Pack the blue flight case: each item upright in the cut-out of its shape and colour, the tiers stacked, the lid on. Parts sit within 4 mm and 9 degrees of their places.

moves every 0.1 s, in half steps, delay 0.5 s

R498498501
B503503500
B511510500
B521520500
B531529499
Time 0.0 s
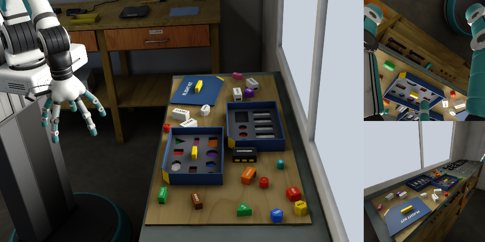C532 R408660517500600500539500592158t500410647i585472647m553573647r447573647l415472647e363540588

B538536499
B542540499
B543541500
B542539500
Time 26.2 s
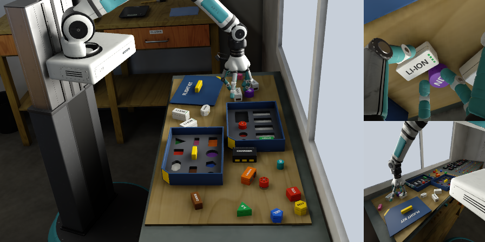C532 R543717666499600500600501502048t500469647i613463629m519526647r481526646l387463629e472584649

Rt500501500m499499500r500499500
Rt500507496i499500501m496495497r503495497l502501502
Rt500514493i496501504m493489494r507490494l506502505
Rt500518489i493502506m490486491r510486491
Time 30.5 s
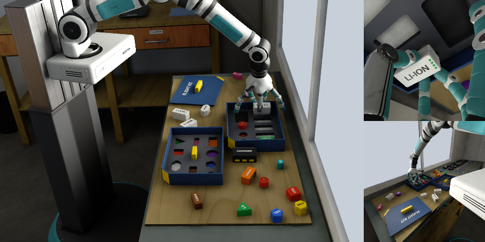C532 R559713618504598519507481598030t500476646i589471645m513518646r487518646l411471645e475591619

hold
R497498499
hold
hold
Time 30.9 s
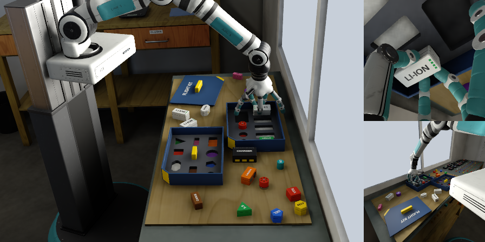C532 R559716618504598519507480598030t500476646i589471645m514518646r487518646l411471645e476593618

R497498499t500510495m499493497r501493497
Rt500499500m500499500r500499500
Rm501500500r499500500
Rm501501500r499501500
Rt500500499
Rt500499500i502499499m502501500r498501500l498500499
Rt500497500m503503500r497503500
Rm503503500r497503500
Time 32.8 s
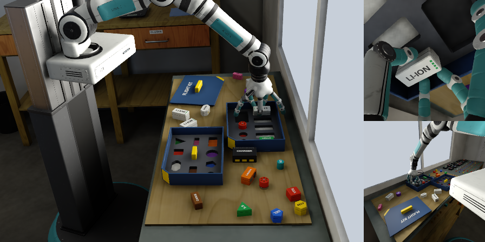C532 R559715618504598519507481598041t500471647i592470644m517523646r484523646l409471644e476592619

R499498608493554504500l495498495
R501500608493556504500i502499498
R503502607494556506500
R505502606494556506500l499500500
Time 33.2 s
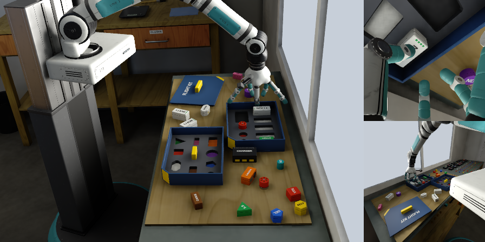C532 R559707629506599515526484595052t500466647i609465633m520527646r480527646l393465634e473584626

R507506606496556508500i502500498
R508510603496554508500i503499497
R508514592496548508500
R508518578498540505500
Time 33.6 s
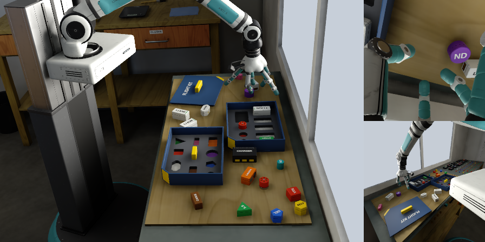C532 R560707653506600506563491577052t500466647i611464631m520528646r480528646l388463629e473584640

R506520555499530503500
R505520532501518502500
R500512513503508501500
R499502503
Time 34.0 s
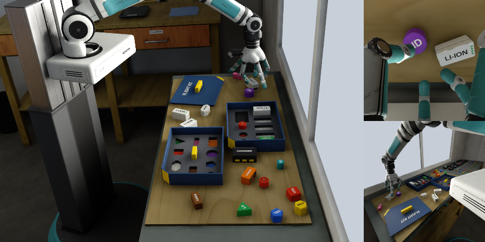C532 R562709675502600500588498547052t500466647i611464631m520528646r480528646l387463629e475594652

hold
hold
R497510497t500502500i501500499m499499500r501499500
R497520497499500498500t500505500m497496500r503496500
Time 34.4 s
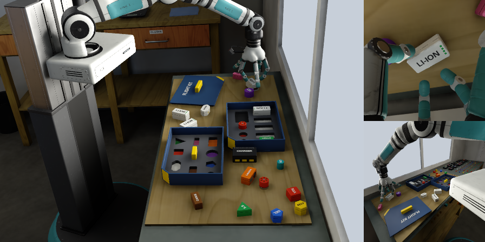C532 R563714683500600500594501533052t500466647i611464630m520528646r480528646l388463629e476603657

R497524499t500505500
R498518501t500505500m498496500
R497510499t500505500m497496500r503496500
Rt500505500m497496500
Rt500505500m497496500r503496500
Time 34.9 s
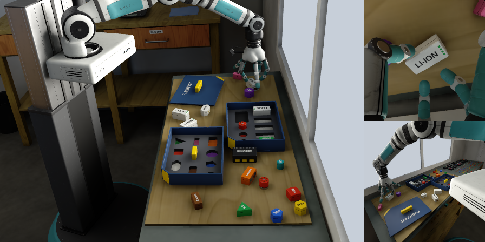C532 R563716683500600500594500533051t500466647i611464631m520527646r480527646l387463629e477605657

Rt500505500m497496500r503496500
Rt500500499m500499500r503496500
Rt500504498m498497499r502497499
Rt500511494i499500500m494492495r505493495l502501502
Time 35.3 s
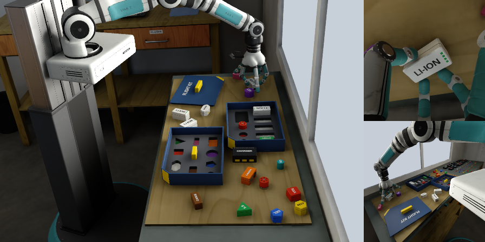C532 R563719683500600500594500533039t500473647i610464632m516523646r483523646l387463629e477607657

Rt500519490i497501503m491487492r508489492l506502505
Rt500519490i494502505m491487492r508488492l507502506
R496494499i495502504m493487493l506502505
R497478497i495502504r505488494l506502505
R497460492500504500500i495502503r505487494l506502505
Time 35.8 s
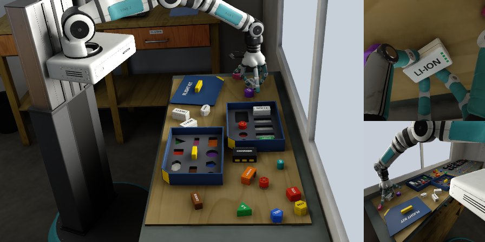C532 R563719683500600500594500533034t500475647i610464632m515520647r486520647l388463630e477607657

R495444474500518500500i496501503m494486493l506502504
R490438453500534500500
R490442427500552500500i496501503r505487494
R490454408500564500500i499500501m495486493r504487494l504501502
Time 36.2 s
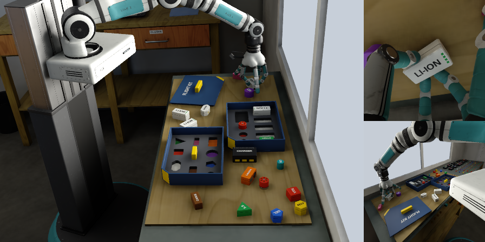C532 R563719683500600500594500533030t500477646i604466637m513520646r488520645l394466635e477605657

R492470401500570500500l505502503
R492482401500572500500l506502503
R492490401500572500500
R491494400500570500500l504501502
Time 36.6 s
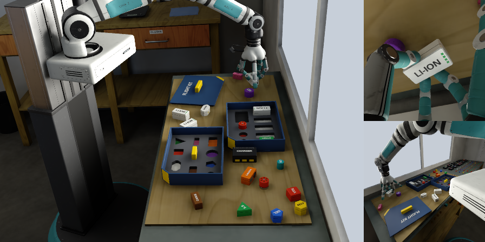C532 R562708676501600500599499515030t500477646i600467640m513519646r488519645l401468640e475593652

R493496399500570500500m496485493l504501502
R493498401500572500500
R496496402500572500500r503486494
R495496400500572500500
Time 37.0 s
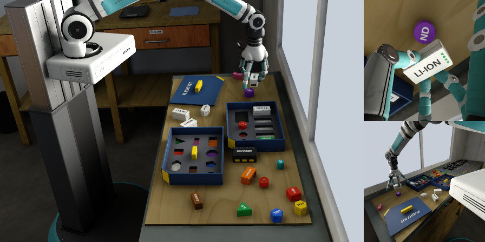C532 R561703655500600500593500463030t500477646i598468641m513519646r488519645l406470643e474586641

R495498400500570500500
R496504402500568500500
R497520417500560500500
R497536436500548500500
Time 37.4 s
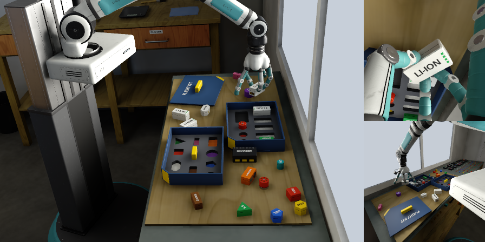C532 R560703633500600500560500420030t500477646i598468641m513519646r488519645l410471645e473584631

R499538460497530499500
R499532479497514499500
R498516494m497485493r502486494
R497504499
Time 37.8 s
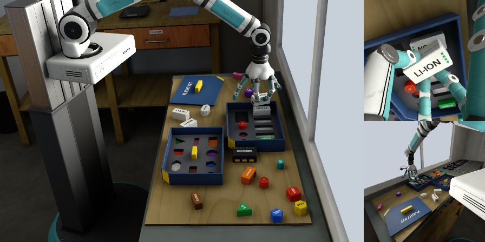C532 R560704612500600500513500401030t500477646i598468641m513519646r487519645l411471645e474587621

hold
hold
R498502501501500497500
R496506501503498497500
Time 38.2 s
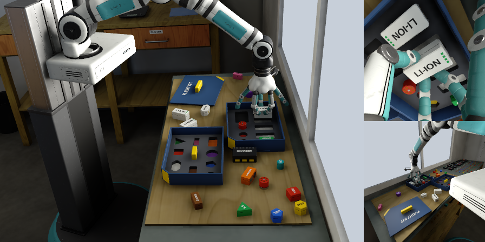C532 R560712605500600500493500400030t500477646i598468641m513519646r487519645l411471645e476592618

R496508501m498484493r502486494
R497508499502500499500
R497508499
R497510499
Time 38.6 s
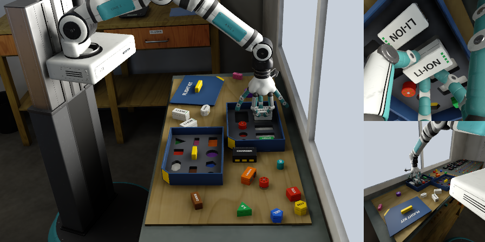C532 R560712605501600500493500400030t500477646i598468641m513519646r487519645l411471645e476592618

R497510499
R497510499r501486494
hold
hold
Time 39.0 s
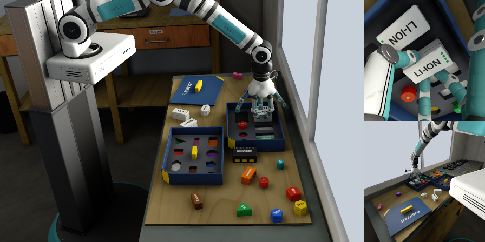C532 R560715605501600501494501400030t500476646i598468641m513518646r487519645l411471645e476593618

hold
R498498501t500510496m498493497r501493498
Rt500501500i501500500m500499500r501500500
Rt500499500m501500500r500501500
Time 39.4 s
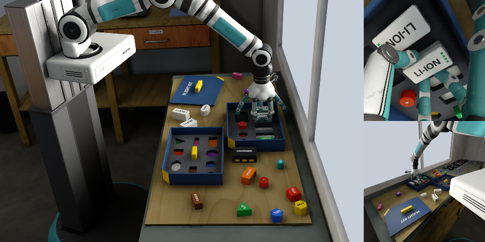C532 R560717605501600501494501400030t500476646i598468641m513518646r487519645l411471645e477595618

Rm501500500r499501500
Rt500500499m501500499
Rt500499499i499500501m501501499
Rt500497499m503502499r497502499
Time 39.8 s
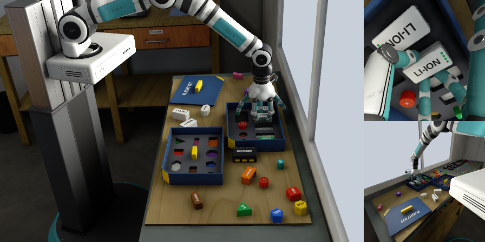C532 R560717605501600501494501400031t500475647i598468641m513519646r487519646l411471645e477595618

Ri499500501m503502500
hold
Ri505498496m501501501r499501501l492498496
Rt500500501i506498496r499501501l487496492
Ri511497491m500501501r499501501l484495490
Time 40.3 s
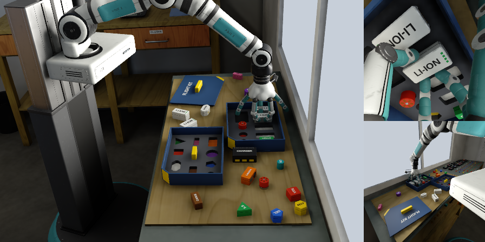C532 R560717605501600501494501400036t500473646i598468641m514521645r486521646l411471645e477595618

Ri510497493l487496491
Rm500501500l489497492
Rl492497493
R496486499t500498500i507498494m502502500r498502501
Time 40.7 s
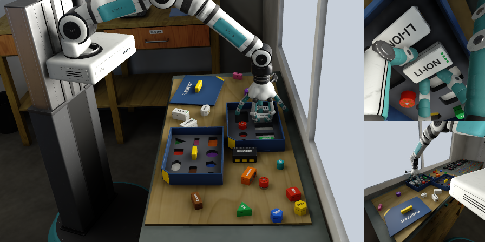C532 R560717605501600501494501400041t500471646i599468641m517523646r484523646l405469642e477595618

R496462499l497499497
R497444499
R497440499t500499500
R497454499
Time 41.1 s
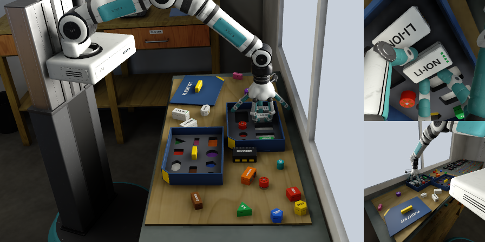C532 R560717605501600501494501400041t500471647i607465634m517523646r483523646l390465632e477595618

hold
R497496499
hold
hold
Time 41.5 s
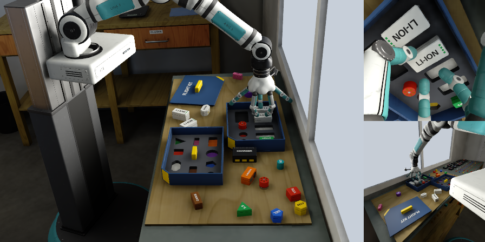C532 R560708605501600501494501400046t500469647i613463630m518525647r482525647l388464629e474588618

B501498500
B503491500
B506481500
B510470501
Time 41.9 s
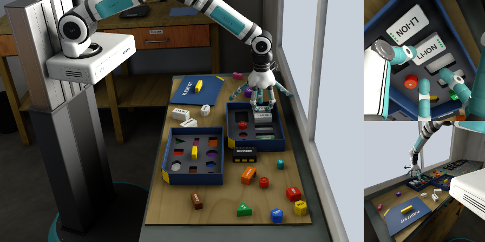C532 R560705605501600501494501400046t500469647i613463629m519525647r482525647l388464629e474587618

B514461501
B516453501
B518447501
B520443501
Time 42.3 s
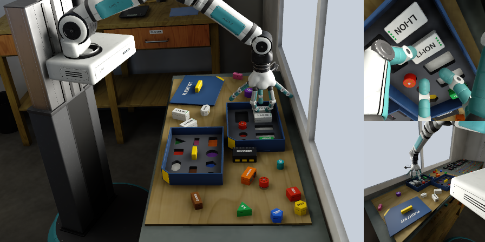C532 R559705602501600501494501400046t500469647i613463629m519525647r482525647l388464629e473587614

B521439501
B521437501
B521437501
B521438501
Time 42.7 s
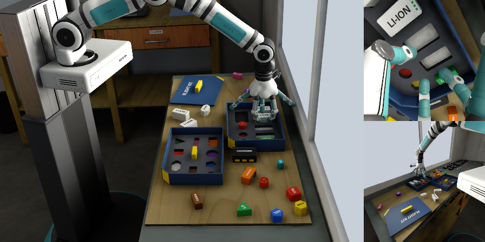C532 R558705581501600501494501400046t500469647i613463629m519525647r482525647l388464629e472587594

B520441501
B519446500
B517453500
B514460501
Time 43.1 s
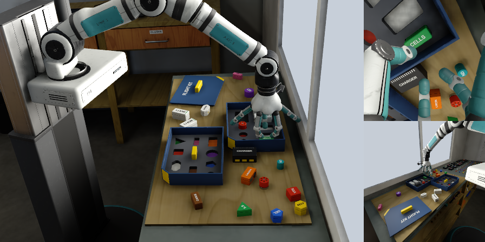C532 R556705553501600501494501400046t500469647i613463629m519525647r482525647l388464629e470587566

B510468501
B507478500
B504488500
hold
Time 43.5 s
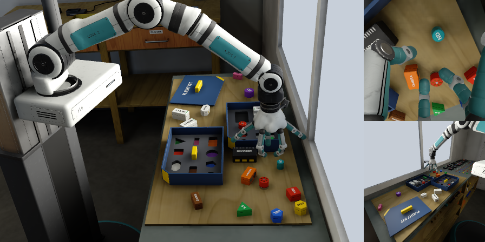C532 R555705528501600501494502400046t500469647i613463629m519525647r482525647l388464629e469587541

hold
hold
hold
hold
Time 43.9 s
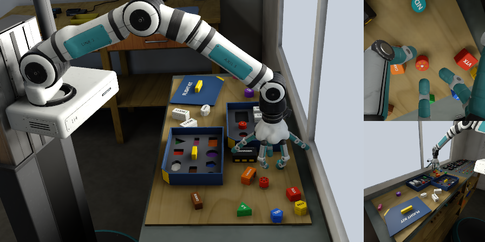C532 R554705517501600502495502400046t500469647i613463629m519525647r482525647l388464629e468587530

R480498492500504500500
R466504488500510500500
R465520476498518501500
R471538470499524503500
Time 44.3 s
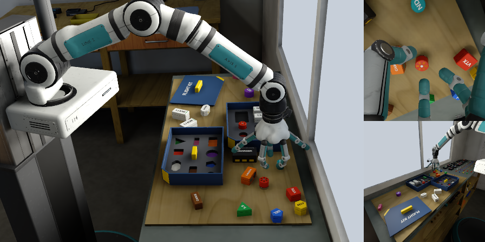C532 R554705518501600501495501400046t500469647i613463629m519525647r482525647l388464629e468587530

R484542478499518503500
R496534489500508500500
R499516496
hold
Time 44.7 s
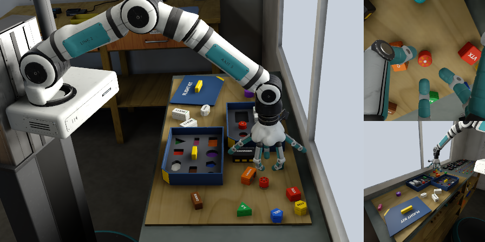C532 R549707515501600501487501401046t500469647i613463629m519525647r482525647l388464629e466585529

hold
hold
hold
hold
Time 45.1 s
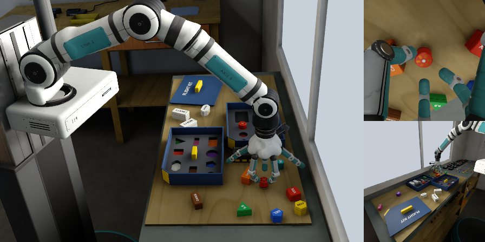C532 R547715512500600500479500402046t500469647i613463629m519525647r482525647l388464629e468589527

R498498501
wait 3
R498510501t500504500m498497500r503497500
R498520501t500506500m497496500r503496500
R498524501r504495500
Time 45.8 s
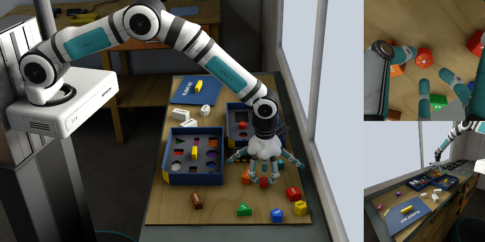C532 R547715512500600500479500402046t500469647i613463629m519525647r482525647l388464629e468589527

R498518501t500506500m497496500r503495500
R498510501t500506500m497496500r503495500
Rt500506500m497496500r504495500
R497498499t500506500m497496500r504495500
Rt500501500m497496500r501499500
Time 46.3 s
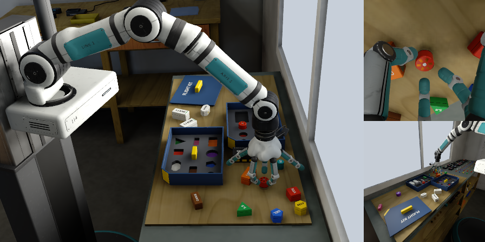C532 R547718512500600500479500402039t500473647i613463629m517523647r484522647l388464629e469591527

Rt500504498m498498499r502496498
Rt500509495i498501502m496494496r505492495l503501503
Rt500514492i495502505m493491494r508489493l506502505
Rt500511494i493502506m495493496r507491495
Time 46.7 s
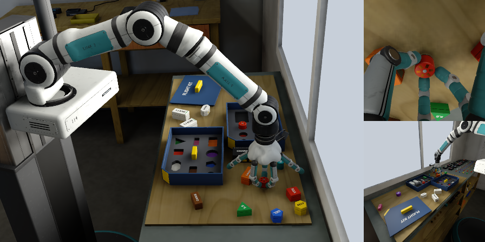C532 R547720512500600500479500402028t500479647i613463629m514519647r487518648l388464629e469592527

Ri493502506l506502505
R497494499i494502505l506502505
R498480501i494502505l506502504
R497462505m494493496l506502504
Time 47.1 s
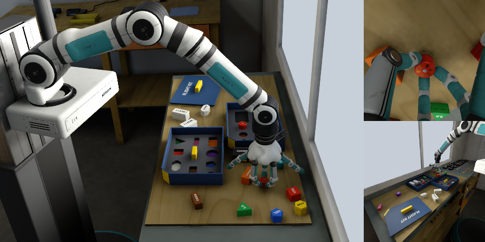C532 R547720512500600500479500402025t500480647i611464631m513517647r488517647l390464631e469592527

R494448527i496501503l506502504
R491444549498502501500m494493495r507491494l507502504
R490448573t500512494m493492495r507490494l507502504
R487458589t500513493m492491494r508489493l507502504
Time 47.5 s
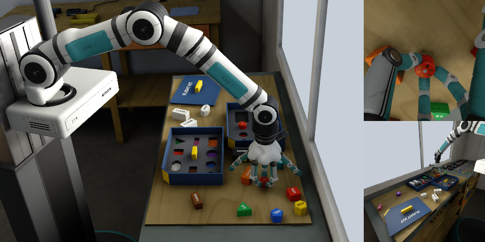C532 R547719512500600500479500402025t500481647i604466637m513517647r488517647l397467637e469591527

R485470595t500514493m492490494l506502503
R486478597502502499500
R485488600
R485494602
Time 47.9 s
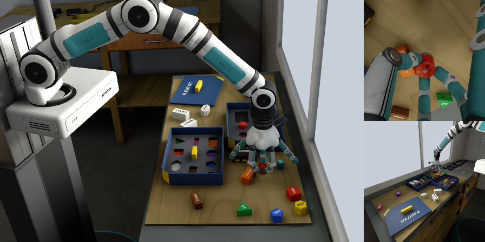C532 R546708522500600499478499402025t500481647i600468640m513517646r488517647l405469642e466582533

R485496602
R487496601
R485502600500502500500
R486510597
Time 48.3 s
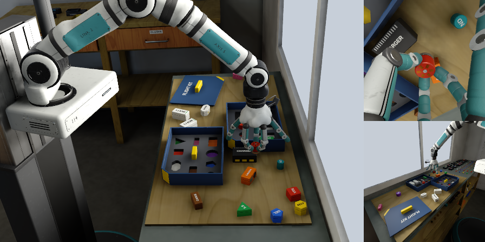C532 R544704544500600500477500403025t500481647i600468640m513517646r488517647l410471645e463577543

R488522584
R490532566
R492536540
R496530518
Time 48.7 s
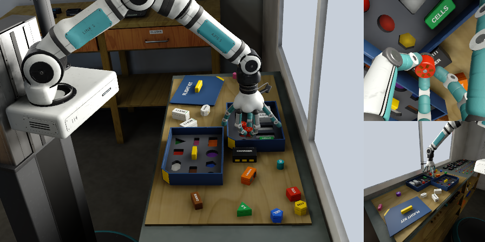C532 R541704566500600499476499403025t500481647i600468640m513517646r488517647l410471645e462576554

R497516503
R496504501502500499500
hold
R497496499
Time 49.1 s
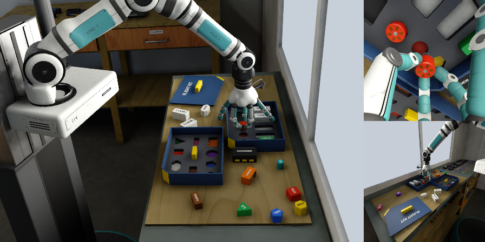C532 R539711581500600499476499403025t500481647i600468640m513517646r488517647l410471645e464581562

hold
hold
R497500497504500499500
R497504497506500498500
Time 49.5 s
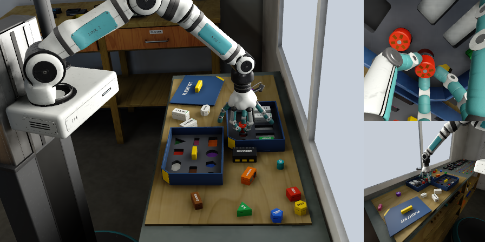C532 R539713582500600500476500403025t500481647i600468640m513517646r488517647l410471645e464583562

R499506496
R499506498502500499500
R498508501
R497510499
R497512499
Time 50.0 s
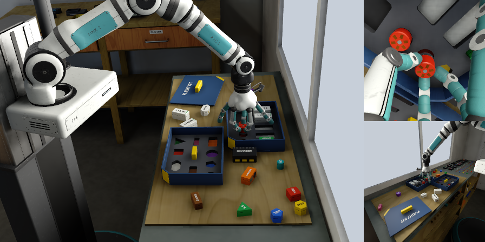C532 R539714582501600502476502403025t500481647i600468640m513517646r488517647l410471645e464583562

R497510499
hold
R497500499m492491494r509489493
hold
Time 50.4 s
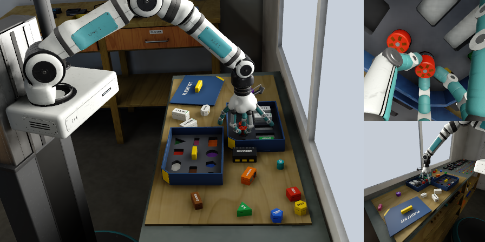C532 R539716582501600503476503403025t500481647i600468640m513517646r488517647l410471645e465584562

hold
Rt500510495m494493496r507491495
Rt500504498m498498498r502497498
Rt500499500m500501500r500501500
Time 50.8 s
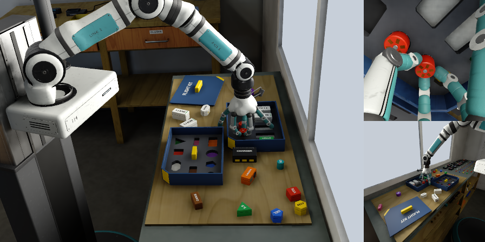C532 R539718582501600503476503403025t500481647i600468640m513517646r488517647l410471645e466586562

hold
Rt500499500m500501500r500501500
Rm501501500r500501500
Rt500497500m502502500r498502500
Rt500496499m503503499r497503499
Rm502502500
Rt500497500i506498495m500501500l489497494
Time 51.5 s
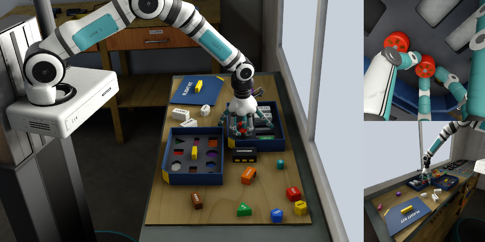C532 R539718582501600503476503403029t500479647i600468640m514519647r487518648l410471645e466586562

Ri509497493r500501500l487496492
Ri507498495l483495490
Rl486495490
Ri504499496l490496492
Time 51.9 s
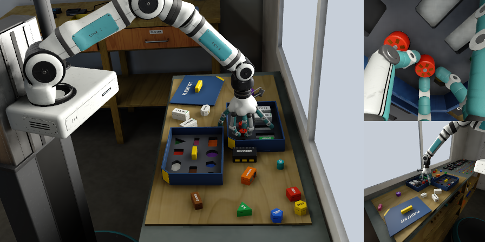C532 R539718582501600503476503403035t500475646i600468640m516521646r485521647l410471645e466586562

Ri505498495l495498495
R497494499t500498500i506498495m501501500r499501500
R496480501t500495500m503504500r497504500
R492464503t500492500m505507500r495506500
